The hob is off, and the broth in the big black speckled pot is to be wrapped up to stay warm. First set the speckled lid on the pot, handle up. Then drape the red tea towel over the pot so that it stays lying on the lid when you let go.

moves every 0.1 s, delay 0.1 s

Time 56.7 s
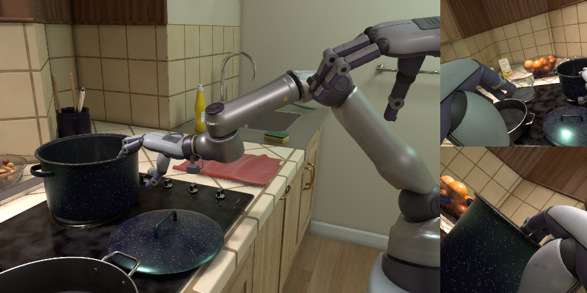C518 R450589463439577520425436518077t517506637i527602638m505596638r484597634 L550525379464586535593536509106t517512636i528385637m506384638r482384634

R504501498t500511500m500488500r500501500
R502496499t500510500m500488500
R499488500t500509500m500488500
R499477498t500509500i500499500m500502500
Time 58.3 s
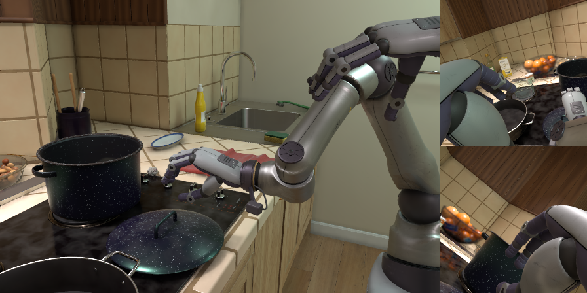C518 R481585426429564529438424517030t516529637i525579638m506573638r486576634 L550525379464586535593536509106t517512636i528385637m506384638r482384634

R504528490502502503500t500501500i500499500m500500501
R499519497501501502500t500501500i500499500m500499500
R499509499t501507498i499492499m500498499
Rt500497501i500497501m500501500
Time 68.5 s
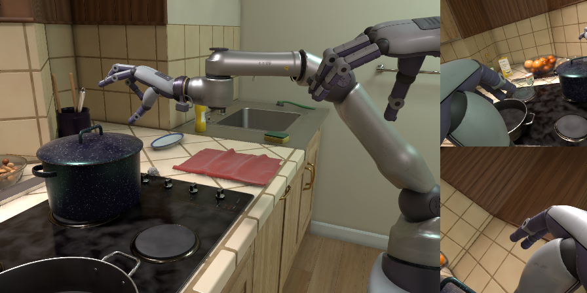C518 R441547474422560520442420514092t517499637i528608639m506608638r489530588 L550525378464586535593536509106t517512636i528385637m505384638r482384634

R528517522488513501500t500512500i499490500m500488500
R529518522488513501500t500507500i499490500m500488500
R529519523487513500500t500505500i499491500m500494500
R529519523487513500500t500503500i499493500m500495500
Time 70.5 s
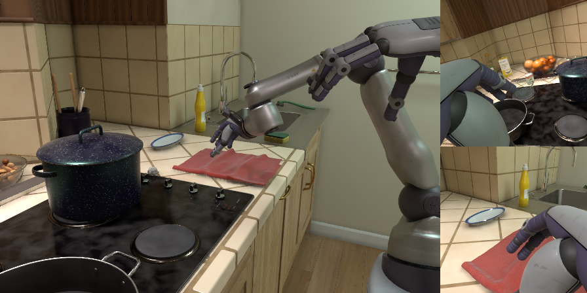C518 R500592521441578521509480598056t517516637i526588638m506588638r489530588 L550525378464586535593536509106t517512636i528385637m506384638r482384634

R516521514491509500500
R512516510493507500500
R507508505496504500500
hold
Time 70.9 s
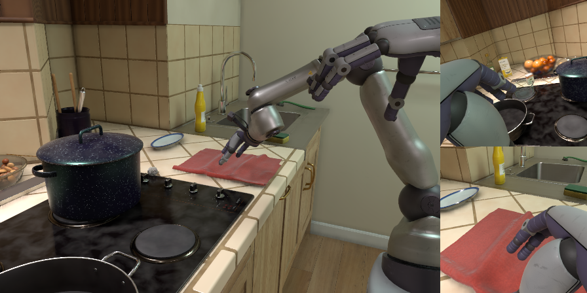C518 R508602527444581519524494597056t517516637i526588638m505588638r489530588 L550525379464586535593536509106t517512636i528385637m505384638r482384634

R500500500
hold
R499502500t500503500i500497500m500498500
R493509500t500505500i500495500m500495500
R487518501
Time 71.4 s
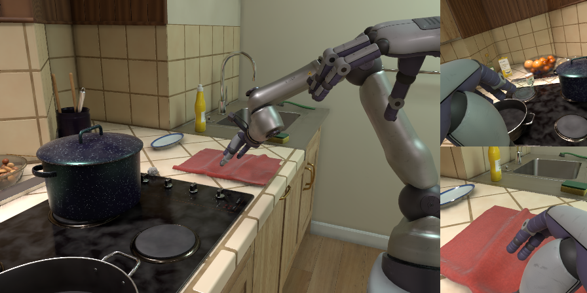C518 R508602528444581518524495597055t517516637i526588638m506588638r489530588 L550525379464586535593536509106t517512636i528385637m505384638r482384634

R485522501t500504500i499495500m500495500
R487522501t500504500i499494500m500496500
R492519500m500496500
R496516500t500503500i499494500m500496500
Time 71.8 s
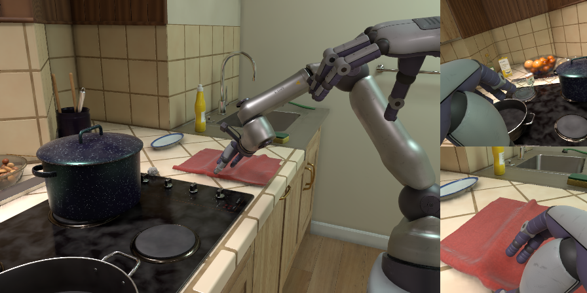C518 R503611528444581518525495597044t517521637i525581638m506582638r489530588 L550525378464586535593536509106t517512636i528385637m506384638r482384634

R499509500t500503500i499494500m500496500
Rt500504500i499494500m500496500
Ri499494500m500496501
R500502499t500504500i499494500
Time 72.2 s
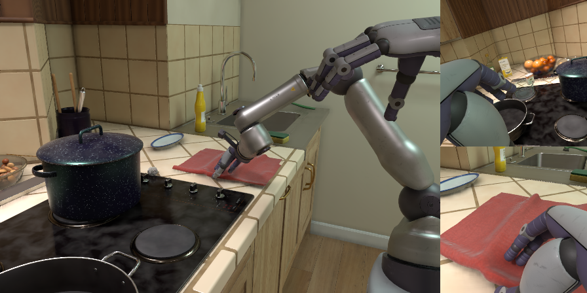C518 R502615528444581519525494597034t517525637i524573638m506578637r489530588 L550525379464586535593536509106t517512636i528385637m506384638r482384634

Rt499504500i499494500m500495500
Rt499504500i499494500m500494500
Rt500504500i499494500
Rt500504500i499494500m500494500
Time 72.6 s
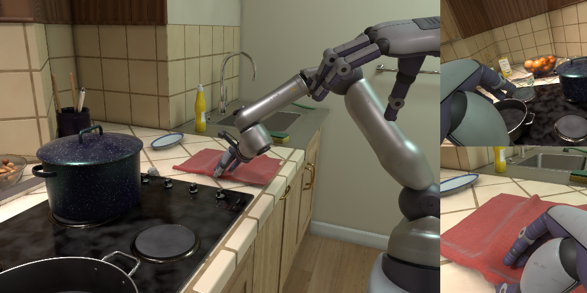C518 R502614528444581519525494597025t516529637i524566638m505576638r489530588 L550525378464586535593536509106t517512636i528385637m505384638r482384634

Rt500504500i499494499m500494499
Rt500504500i499494499m500494499
Rt500504500i499494500m500493499
Rt500504500
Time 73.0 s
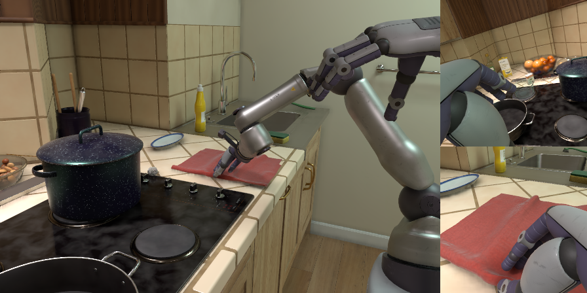C518 R502614528444581519525494597015t517534637i523559638m505572638r489530588 L550525378464586535593536509106t517512636i528385637m505384638r482384634

Rt500505500i500495500
Rt500505500m500494500
Rt500505500
Rt499506500m500494500
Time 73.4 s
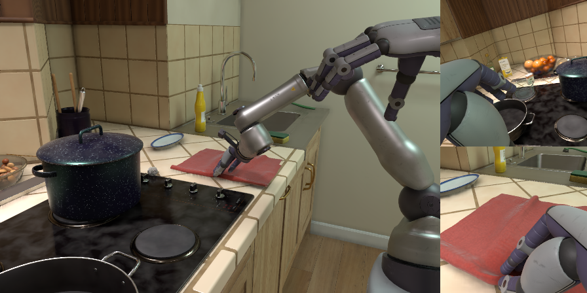C518 R502614528444581519525494597007t517538637i523554638m505569638r489530588 L550525378464586535593536509106t517512636i528385637m505384638r482384634

Rt499506500m500493499
Rt499507500m500492499
Rt500508499m500492499
R500503499t500510499m500492499
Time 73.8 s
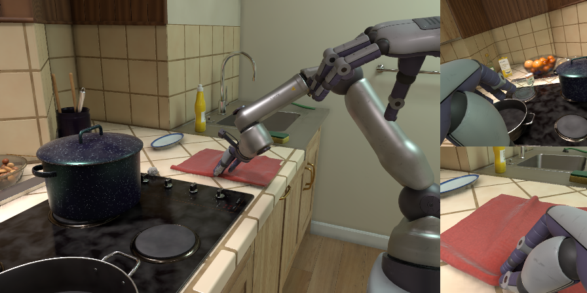C518 R502614528444581519525494597003t517541638i523554638m505566639r489530588 L550525378464586535593536509106t517512636i528385637m505384638r482384634

R500498499499499500500m500492499
R500491500499498500500m500492498
R501479501500498500500m500493499
R502470503501497500500m500494499
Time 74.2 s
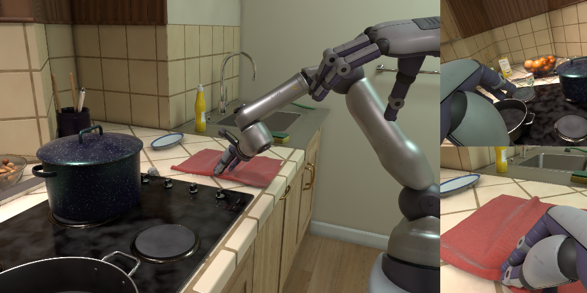C518 R502613528444581518523495597000t516545639i523556638m506558638r489530588 L550525378464586535593536509106t517512636i528385637m505384638r482384634

R502461503501496501500t502518494i499492497m500494497r500500498
R501453503501495501500t503532487i499485493m500488492r500499495
R500448501501494500500t505542480i498479490m500483488
R499447500501494500500r500499495
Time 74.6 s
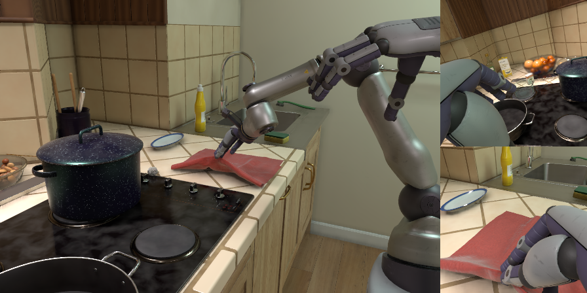C518 R502596529442580516518493598000t517546638i523556638m506557639r489530587 L550525378464586535593536509106t517512636i528385637m505384638r482384634

R498448499501494501500t505539481m500484490r500499495
R497448498501494501500m500487492r500499495
R496449497501494501500r500499495
R496448496501494501500t500499500i500498499m500503502r500499495
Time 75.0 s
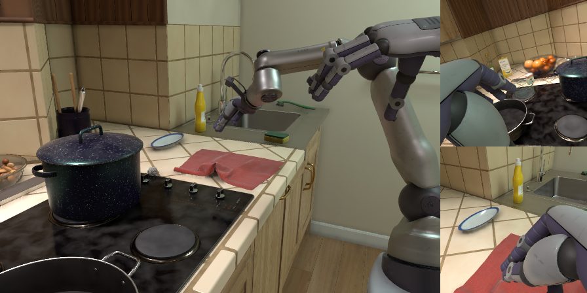C518 R501574529441580512509492599000t516550637i523557639m506553636r489529580 L550525379464586535593536509106t517512636i528385637m505384638r482384634

R495449495501494501500t500498500i500499499r500500499
R495449495501494500500t500498499r500501505
R495449496501494500500r500502508
R495452496501494501500t500504498i500496499m500499500r500502508
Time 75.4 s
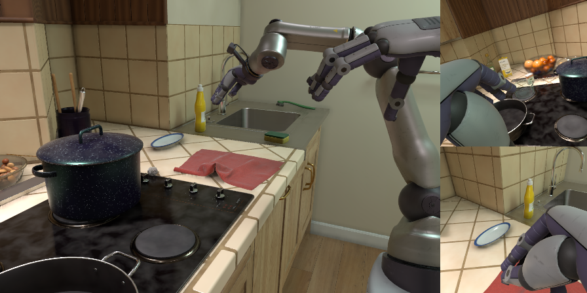C518 R499551527439579508500490600000t516546638i523558638m506555638r489528578 L550525379464586535593536509106t517512636i528385637m506384638r482384634

R495460496501495501500t501511496i499493498m500496498r500499495
R496469497501496501500t501508498i500495499m500498499r500499495
R498482498t501504499i500498499m500501500
Rm500501500r500500499
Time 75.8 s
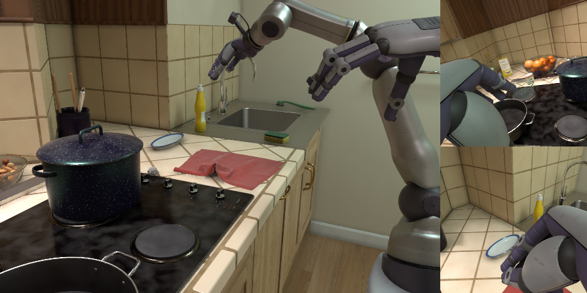C518 R497533525438579504493489599000t516546637i523557638m506554637r489529579 L550525378464586535593536509106t517512636i528385637m506384638r482384634

Rt500502499r500501503
Rt500503499r500501505
Rm500499500
Rt500504498r500500502
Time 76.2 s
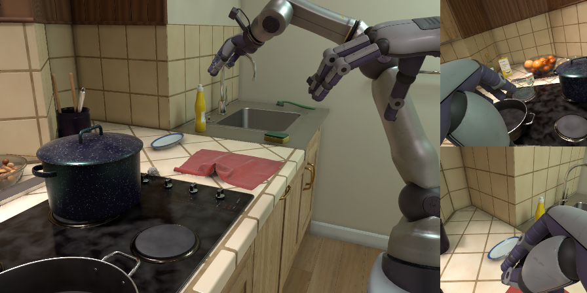C518 R497532525438578504492489599000t516546637i523557638m505555637r489529581 L550525379464586535593536509106t517512636i528385637m506384638r482384634

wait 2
Rt501505499m500499499r500500498
R500501500
R501508500503498499500t500497501i500505501m500506501r500500499
R502518500506495497500t500482501i501516502m500520502r500501504
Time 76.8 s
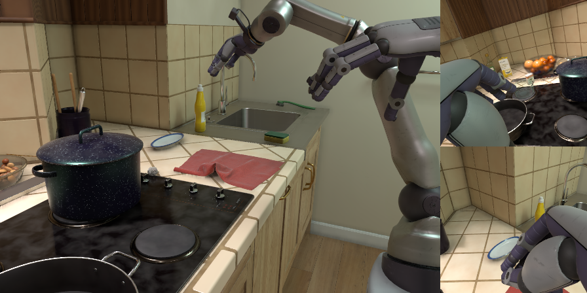C518 R497532525438578504492488599000t516546637i523557638m505555637r489529582 L550525378464586535593536509106t517512636i528385637m506384638r482384634

R504528500509492496500t500472500i503527500m500530501r500501506
R504534499511490495500t500473499i502524499r500501506
R505537499512489495500i502516498m500516499
R505538499512489495500m500506499
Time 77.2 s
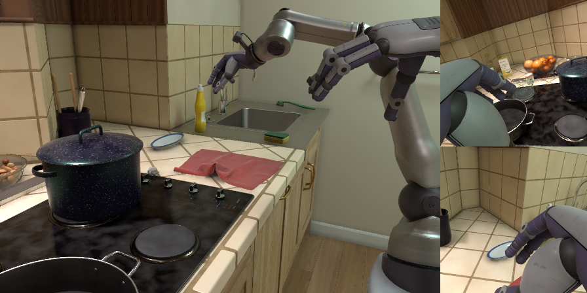C518 R498545525442581508478475594047t516520637i525583639m506584639r489530587 L550525378464586535593536509106t517512636i528385637m506384638r482384634

R506538499512489495500
R505538499512489495500
R505538499512489495500
R505539499512489494500
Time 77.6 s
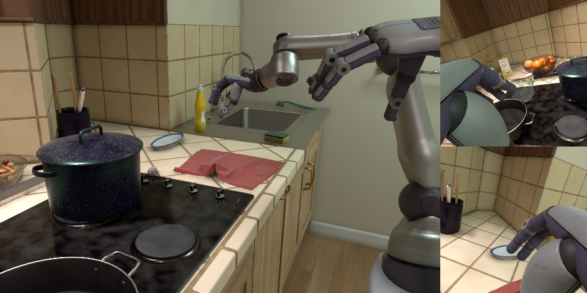C518 R501562524446583514461461583056t516515636i526587638m505588638r489530588 L550525378464586535593536509106t517512636i528385637m506384638r482384634

R505538499512490494500
R505539498512490495500
R505539498513489495500
R505538499513489495500
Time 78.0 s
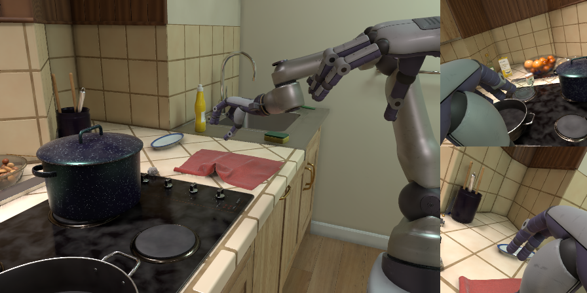C518 R504579524450584521445451568056t516515636i526587638m505588638r489530588 L550525379464586535593536509106t517512636i528385637m505384638r482384634

R505537499512489495500
R504534499511490495500
R503528499509492496500
R502521499507494498500
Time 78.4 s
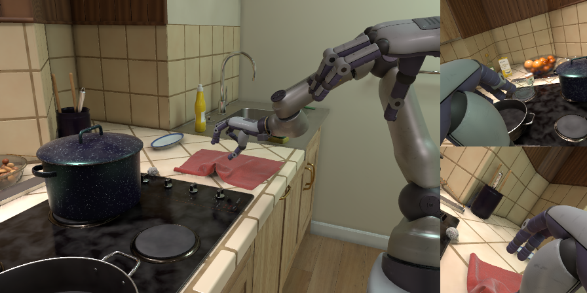C518 R506594524452584527432445549056t516515636i526587638m505588638r489530588 L550525379464586535593536509106t517512636i528385637m506384638r482384634

R502512499504497499500
hold
R500500500
hold
R499501500t500503500i500498500m500498500
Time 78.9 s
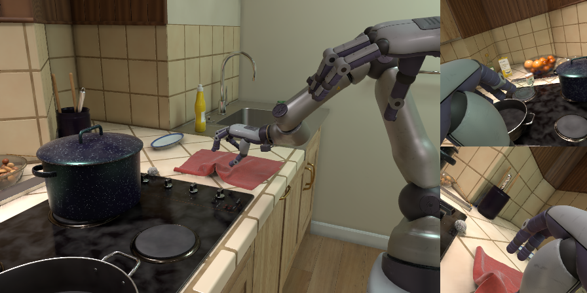C518 R507599524452583529429444544056t516515636i526587638m506588638r489530588 L550525379464586535593536509106t517512636i528385637m506384638r482384634

R497509503t500506500i500495500m500495500
R494519506
R493524508t500505500i500495500m500495500
R493524507i500495500m500495500
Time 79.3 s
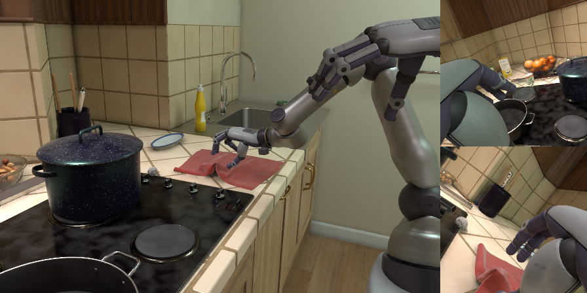C518 R505603525452583529429444544048t516520636i525584638m506584638r489530588 L550525379464586535593536509106t517512636i528385637m506384638r482384634

R495522505t500503500i500495500m500495500
R497517502t500503500i500495500m500495500
R499510501t500503500i500495500m500495500
Rt500503500i500495500m500495500
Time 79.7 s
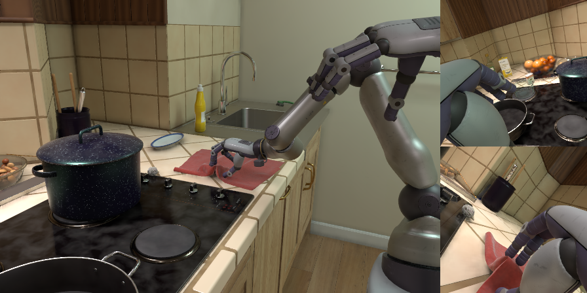C518 R503612527452583529430444544038t516523636i525578638m505578638r489530588 L550525379464586535593536509106t517512636i528385637m505384638r482384634

Rt500502501i500495500m500495500
Rt500502501i500495500m500495500
Rt500502501i500495500m500495500
Rt500504500i500495500m500495500
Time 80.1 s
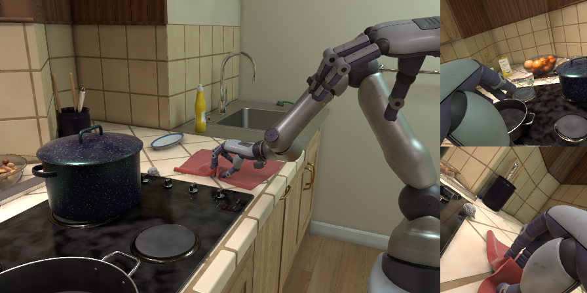C518 R503613527452583529430444544027t516529637i524572638m505572638r489530588 L550525378464586535593536509106t517512636i528385637m505384638r482384634

Rt500505500i500495500m500495500
Rt500505500i500495500m500495500
Rt500505500i500495500m500495500
Rt500505500i500495500m500495500
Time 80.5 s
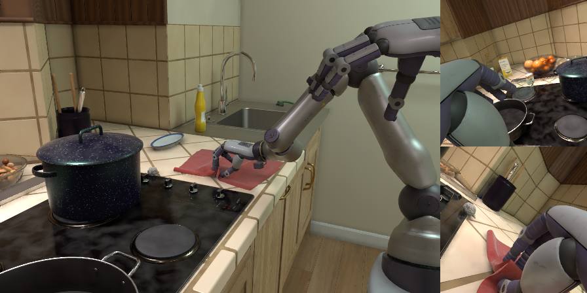C518 R503613527453583529430444544016t517534637i524566638m505566638r489530588 L550525379464586535593536509106t517512636i528385637m506384638r482384634

Rt500505500i500495500m500495500
Rt500505500i499495500m500495500
Rt500505500i499495500m500495500
Rt500505500i499494500m500495500
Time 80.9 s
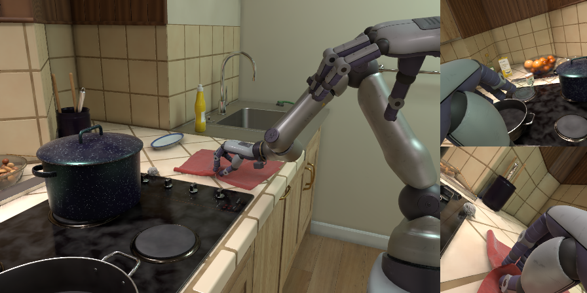C518 R503613527452583529430444544005t517539637i523560638m505560638r489530588 L550525379464586535593536509106t517512636i528385637m506384638r482384634

Rt500506500i499494499m500494500
Rt500508499m500494499
Rt501515495i499491497m500493496r500500498
Rt503529488i499484493m500486491r500499495
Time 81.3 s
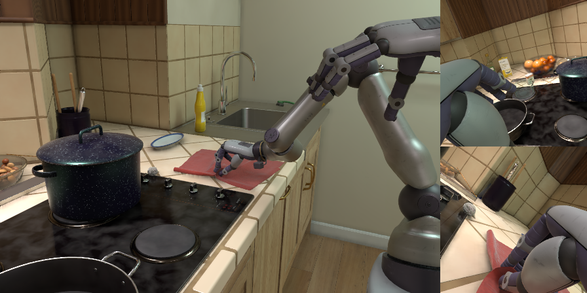C518 R503613527452583529430444544001t517539639i523558639m506556640r489530588 L550525379464586535593536509106t517512636i528385637m506384638r482384634

Rt504541480i498477489m500480487
Ri498477490r500499495
R500495501t504540481r500499495
R501489501500500501500r500499495
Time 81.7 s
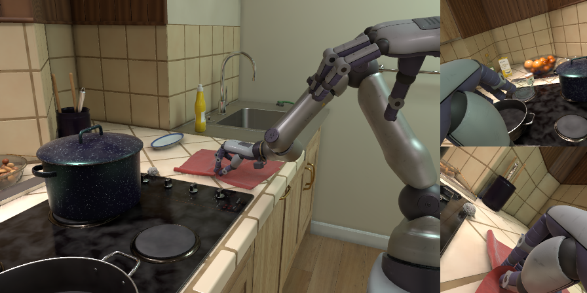C518 R503613527453583529429444544000t517540638i523557639m505556639r489529582 L550525379464586535593536509106t517512636i528385637m505384638r482384634

R501481501500500502500r500499495
R501474502500500503500r500499495
R502465503500500503500r500499495
R502459502500500504500r500500495
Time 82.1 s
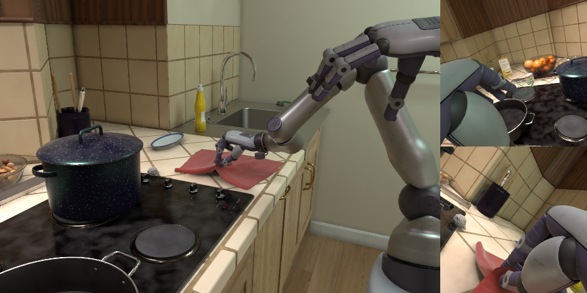C518 R503603528450581529431442544000t517540638i523556639m505556639r489528576 L550525379464586535593536509106t517512636i528385637m506384638r482384634

R501453501501499505500r500500495
R500449501501499505500
R499448500500500505500
R498448498500500505500
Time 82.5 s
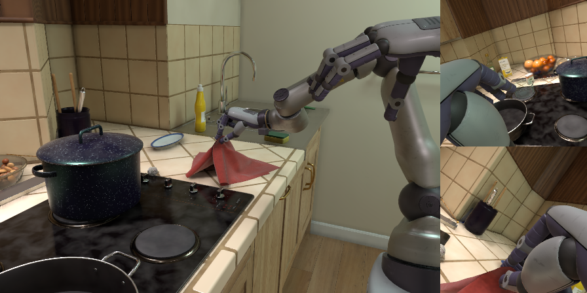C518 R503582529444577530435437543000t517540638i523556639m505556639r489528571 L550525379464586535593536509106t517512636i528385637m506384638r482384634

R497449496500500505500
R496449496500500505500
R495450495500500505500
R495448495500500505500
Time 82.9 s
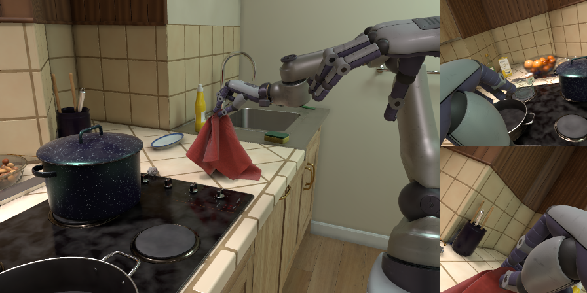C518 R501560527438573530440432543000t517540638i523557639m506556639r489528571 L550525379464586535593536509106t517512636i528385637m505384638r482384634

R495451495500499504500
R496454495500499504500
R496460496500500504500
R497469497500500504500
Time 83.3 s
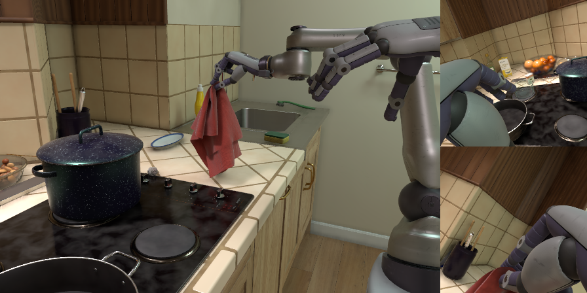C518 R499539525434569530445428543000t517540638i523557639m505556639r489528571 L550525379464586535593536509106t517512636i528385637m506384638r482384634

R498482498
hold
hold
hold
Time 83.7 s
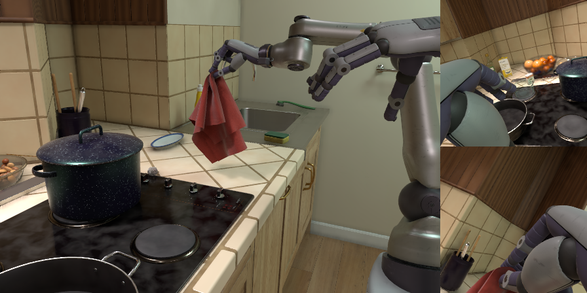C518 R498532524432567530447427543000t517540638i523556639m506556639r489528571 L550525379464586535593536509106t517512636i528385637m505384638r482384634

R500500500
hold
hold
hold
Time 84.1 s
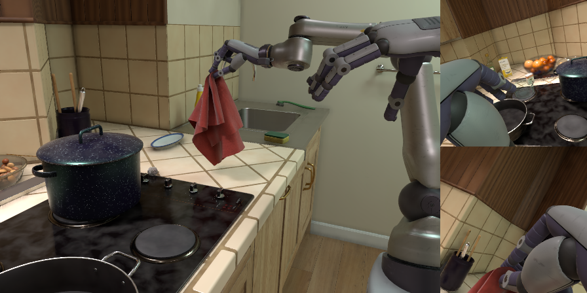C518 R498532524432567530447427543000t517540638i523556639m506556639r489528571 L550525379464586535593536509106t517512636i528385637m505384638r482384634

hold
hold
hold
hold
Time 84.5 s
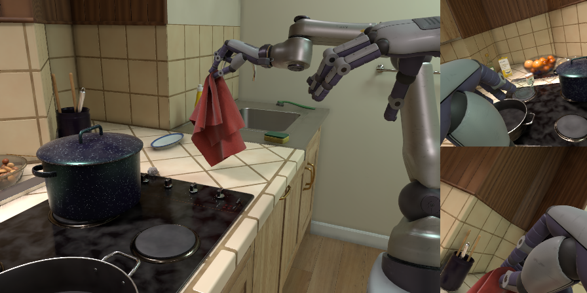C518 R498532524432567530447427543000t517540638i523556639m505556639r489528571 L550525379464586535593536509106t517512636i528385637m505384638r482384634

hold
hold
hold
hold
